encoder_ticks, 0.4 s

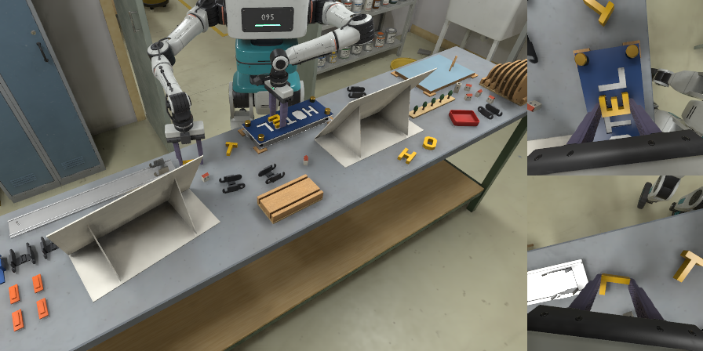R joints 77 34 -79 59 79 -87 15, 594 -297 18, 0 0 -100, -15 99 0, 63. L joints 100 18 -108 104 -84 74 -156, 397 34 57, 0 0 -100, -86 -50 0, 63. Torso joints 386. Base. Camera 1578 -45 940, -70 1 -71, 2 100 -1
2925,2438,1145,2717,2948,1056,2219,63,3188,2251,823,3237,1091,2888,278,63,386,0,0,2048

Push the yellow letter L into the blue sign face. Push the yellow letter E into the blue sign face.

2925,2438,1145,2717,2948,1056,2219,51,3180,2251,820,3233,1085,2883,272,51,386,0,0,2048
